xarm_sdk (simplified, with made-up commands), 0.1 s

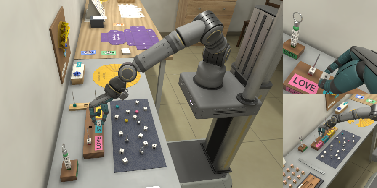R 595 248 109, 3 34 -94, 99 -12 -1, 4, tips 13 26 104, 14 49 106, 5 37 55. Camera 546 812 665, -15 -78 -60, -99 15 5
arm.set_servo_cartesian([594.8, 247.8, 108.8, -179.4, -19.9, 82.8])
arm.set_gripper_position(40)
arm.move_thumb(12.9, 26.5, 104.4)
arm.move_index(14.0, 48.9, 106.0)
arm.move_middle(5.2, 36.8, 55.1)

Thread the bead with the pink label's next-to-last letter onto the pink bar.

arm.set_servo_cartesian([631.3, 262.9, 130.5, -180.1, -20.1, 89.5])
arm.set_gripper_position(0)
arm.move_thumb(14.0, 38.6, 100.7)
arm.move_index(15.6, 36.4, 101.6)
arm.move_middle(5.2, 36.8, 54.0)
